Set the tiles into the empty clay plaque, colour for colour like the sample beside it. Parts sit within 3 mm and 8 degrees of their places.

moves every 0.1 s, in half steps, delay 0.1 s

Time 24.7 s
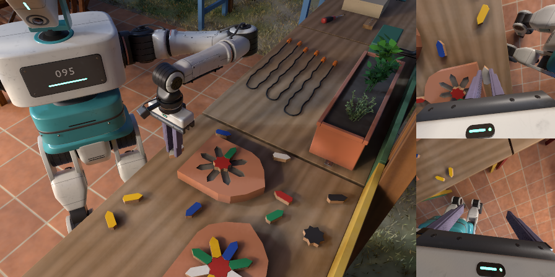C544 R367620374500600500408500461128e299576394 L480681418499600500422500562021e529617474

L592498453500494498500
L590510453500494498500
L575518460498496498500
L558526470498496498500
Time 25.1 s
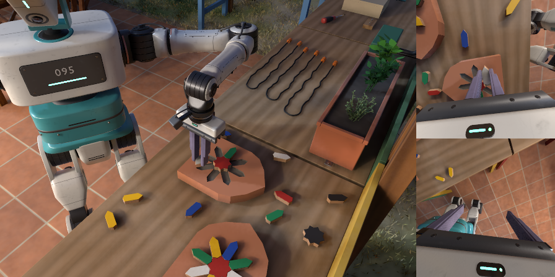C544 R367620374500600500408500461128e299576394 L497680409499600501419499559021e529618477

L535526483
L517522491500498498500
L504512496
L500504498
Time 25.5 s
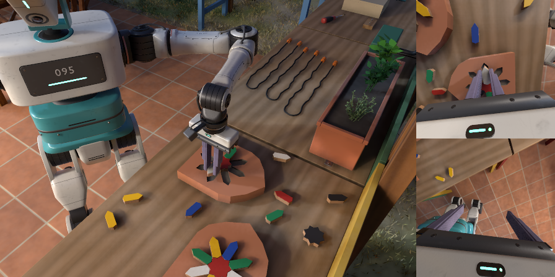C544 R367620374500600500408500461128e299576394 L506685405500600500418499557021e530619476

hold
hold
L498502498
L496502494
L498506496
